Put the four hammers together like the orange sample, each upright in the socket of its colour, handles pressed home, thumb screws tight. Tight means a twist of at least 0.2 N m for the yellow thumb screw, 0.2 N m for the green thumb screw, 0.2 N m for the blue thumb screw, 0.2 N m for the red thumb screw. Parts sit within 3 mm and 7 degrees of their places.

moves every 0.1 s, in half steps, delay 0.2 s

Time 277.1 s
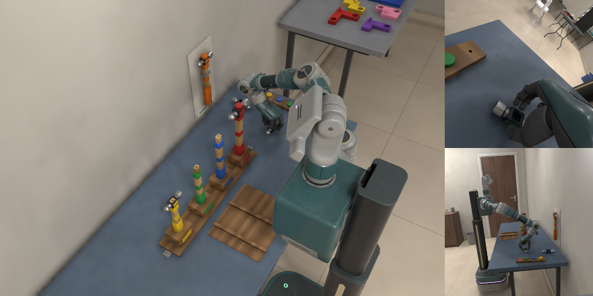C548 R538816568500600500587500451031t515525624i523571625m506570624r490540566l478539559e563724530

Rt499495501i500501501m500502501r500500501l500500501
Rt499499501i500499501m500499501
Rt500496501i500496500m500496500
Ri500494500m500495500
Rt500499500i500494500m500495500
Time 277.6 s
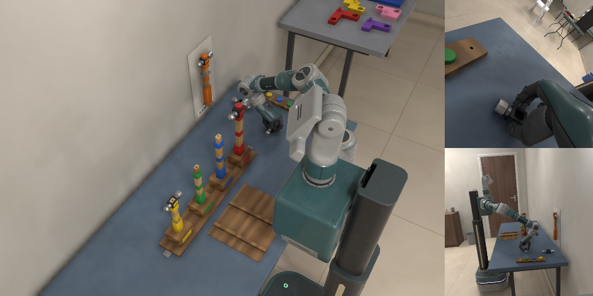C548 R538816568500600500587500451029t515525624i524569626m506569625r490540566l478539560e562725529

Ri500495500m500501500
Ri500494500
Rt500505499i500497499m500497499
Rt501516496i499493497m500491497r500500498l501500498
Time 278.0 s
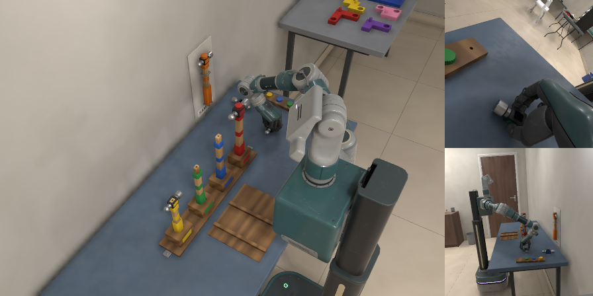C548 R538816568500600500587500451025t515524624i524563626m506565625r490540566l478539560e562725529

Rt502525493i498490496m499487496r500500497
Rt503526492i498488496m499489496l501500497
Ri498487496m499489496r500500497
Rr500500497l501500497
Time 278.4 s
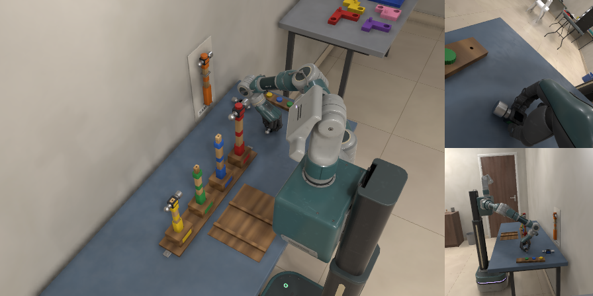C548 R538816568500600500587500451020t515527624i524562625m506562625r490540563l479539558e562725529

hold
Rr500500497l500500498
Rl500500498
R501494498
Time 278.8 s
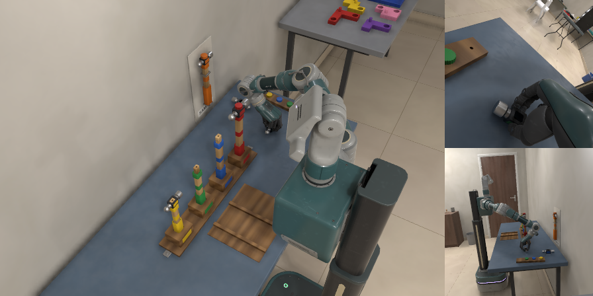C548 R538816568500600500587500451020t515527624i524561625m506562625r490540560l479539555e562725529

R503482497r500501498l500501498
R504464493
R517448472499500498500
R531438448499500496500i498487495m500489495r499501498l500501499
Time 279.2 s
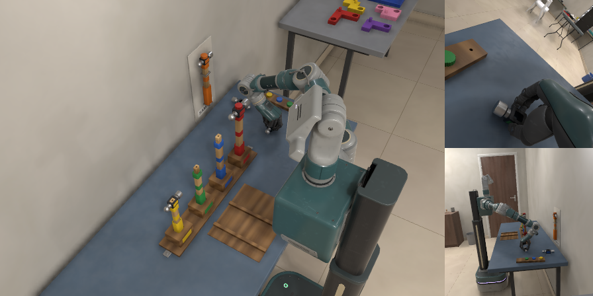C548 R538813568500600500587500451020t515527624i524562626m506562625r490541558l479540552e565723530

R546446427499500496500
R552462411497502497500
R552474404496502495500r500502499l500501499
R547478402497502497500
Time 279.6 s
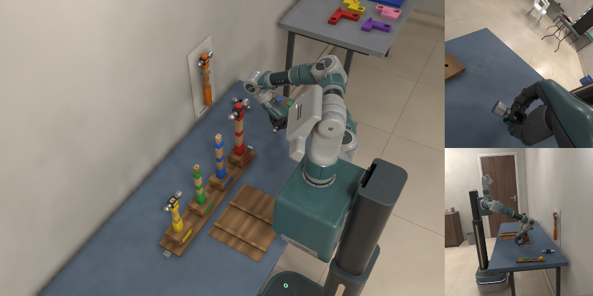C548 R548802552503600499587497451020t515527624i524561625m507562625r490542556l478541551e583716529

R542480397495502497500
R539480396493502498500
R531476394493502498500
R518472393493502498500
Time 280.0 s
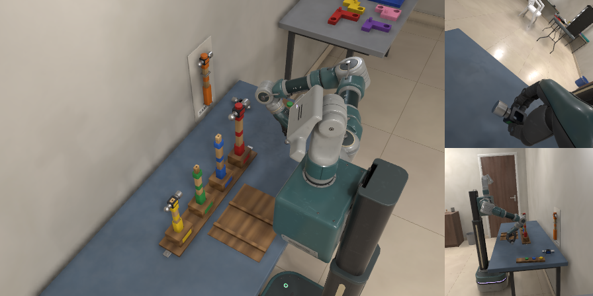C548 R556799533505600496587494450020t515527624i524561625m507562625r490543556l478542551e599717524

R502466396493502498500
R488458397493504498500
R471452402491504498500
R456448410491502498500
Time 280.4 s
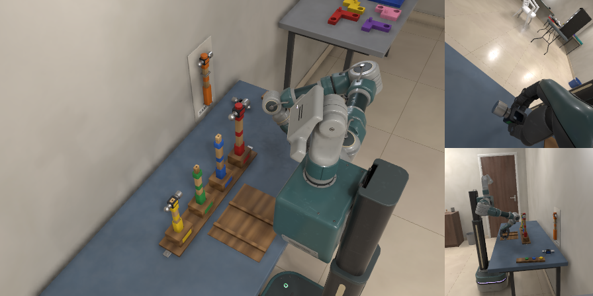C548 R557791509506599492585491449020t515527624i524561625m507562625r490543556l478542551e605718522

R443446420491502498500
R432444428e428464524
R424444434494502500500t504525492m499488495e416456525
R419442441492502500500e412458520
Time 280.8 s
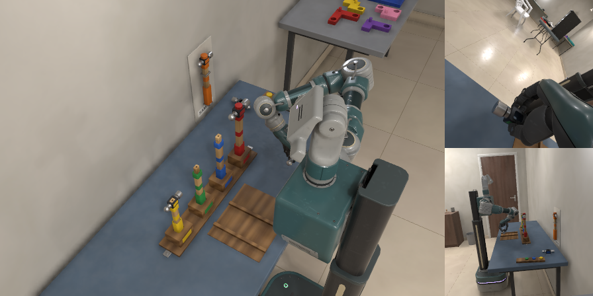C548 R547781494506599488585488448020t515527624i524561625m507562625r490543556l478542551e595714526

R413446447492502500500e407466516
R408448453492502500500e401466509
R405450458494502500500e401468503
R404452462494502500500e406474497
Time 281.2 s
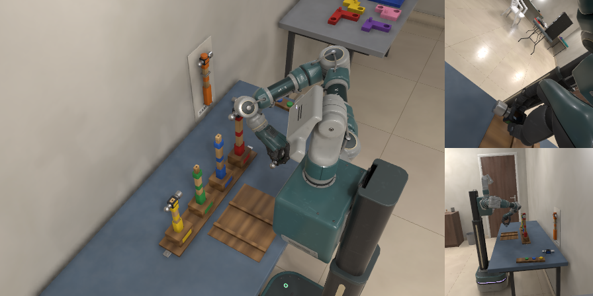C548 R529770484507598483584485448020t516526624i524561625m507561625r490543556l478542551e574705529

R402454467494504500500e404476489
R400456470494502502500e408476484
R399458472494502502500e409480480
R399460474494502502500e412484475
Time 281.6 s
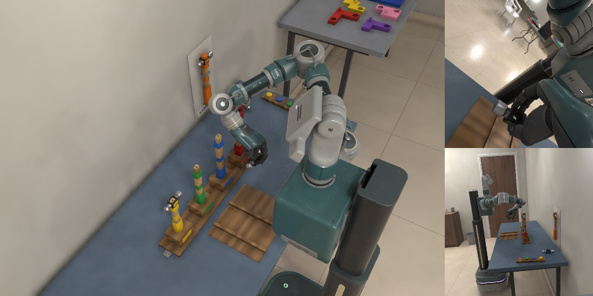C548 R508760477507598479583483447020t516526624i524561625m507561625r490543556l478542551e554700527

R399464478494502500500
R399466480
R397468481496500499500
R400472482498500499500
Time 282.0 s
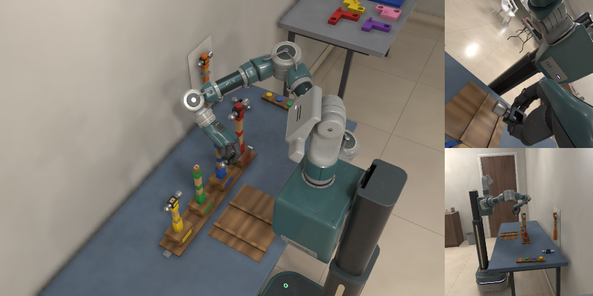C548 R487753472508597475582480447020t516526624i524561625m507561625r490543556l478542551e534697520

R411482487497500497500
R431492490
R461506494499500498500
R487514497
